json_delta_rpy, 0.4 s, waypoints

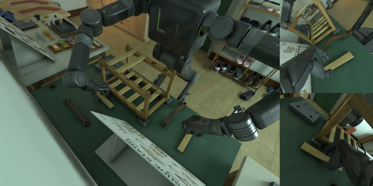R 469 -98 22, 0 0 -100, -100 4 0, 22, tips 15 27 124, 24 63 126, 6 64 125, -9 40 59, -21 40 53. L 308 372 50, 0 0 -100, -10 100 0, 36, tips 15 -21 124, 24 -72 126, 6 -72 125, -10 -40 66, -21 -39 60. Base. Camera 712 376 635, -51 -42 -75, -69 72 7

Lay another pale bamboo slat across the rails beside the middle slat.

{"right": {"position": {"x": 11.9, "y": 20.6, "z": 54.1}, "rotation": {"roll": 0.0, "pitch": -1.8, "yaw": -10.4}, "grip": 0.08, "thumb": {"thumb_x": 1.2, "thumb_y": 10.7, "thumb_z": -2.5}, "index": {"index_x": -0.9, "index_y": -5.7, "index_z": -1.5}, "middle": {"middle_x": 0.5, "middle_y": -4.1, "middle_z": -1.1}, "ring": {"ring_x": -0.1, "ring_y": 0.5, "ring_z": -1.2}, "little": {"little_x": 0.0, "little_y": 0.8, "little_z": -1.2}}, "left": {"position": {"x": -0.2, "y": 0.0, "z": 0.5}, "thumb": {"thumb_x": 0.1, "thumb_y": -0.1, "thumb_z": 0.0}, "index": {"index_x": 0.0, "index_y": -0.1, "index_z": 0.0}, "middle": {"middle_x": 0.0, "middle_y": -0.1, "middle_z": 0.0}, "ring": {"ring_x": -0.1, "ring_y": 0.0, "ring_z": -0.7}, "little": {"little_x": 0.1, "little_y": 0.0, "little_z": 0.1}}, "base": {"forward": 0.1, "left": 0.0, "turn_left": 0.0}}
